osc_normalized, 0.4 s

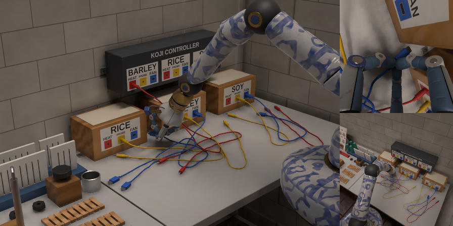R 692 148 834, 53 10 -84, 58 -76 27, 1, tips 0 -10 132, 6 3 129, -8 6 132. Base. Camera -500 1107 1548, 70 -60 -38, -65 -76 -1

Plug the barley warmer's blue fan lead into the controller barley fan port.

[-0.361, 0.046, 0.140, 0.015, -0.006, -0.034, 1.00, 0.000, 0.016, -0.007, -0.013, -0.005, -0.008, 0.013, -0.011, -0.008, 0.000, 0.000, 0.000]
